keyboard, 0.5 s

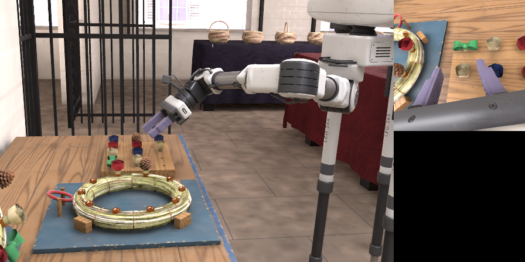R -128 350 1321, -73 61 -29, -38 -1 93, 54. Base. Camera 482, 1 26 97, 100 -2 0

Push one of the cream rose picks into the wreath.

> d35 f8 w104 k1 e8 j1
